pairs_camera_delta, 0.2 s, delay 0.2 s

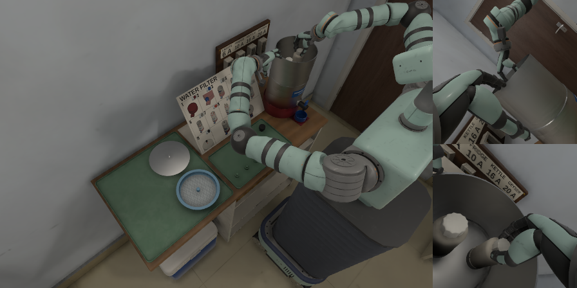R 367 -409 1181, -1 56 83, -46 -74 49, 23, tips 14 22 104, 18 57 105, 3 59 105. L 234 -325 1108, 42 11 90, -58 79 17, 81, tips 13 10 103, 18 -84 106, 3 -89 105. Base. Camera 1870, 0 -55 -83

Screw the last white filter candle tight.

R: position x=+0 y=-1 z=+1 rotation rx=+0.4 ry=+12.7 rz=+18.0 grip=-16 thumb thumb_x=+1 thumb_y=+11 thumb_z=-3 index index_x=-1 index_y=-8 index_z=-2 middle middle_x=+0 middle_y=-6 middle_z=-1 | L: position x=-1 y=+2 z=+3 rotation rx=-0.5 ry=-0.5 rz=+0.3 grip=-11 thumb thumb_x=+0 thumb_y=+1 thumb_z=+0 index index_x=+0 index_y=+9 index_z=+1 middle middle_x=+0 middle_y=+0 middle_z=+0 | base forward=+0 left=+0 turn_left=+0.0
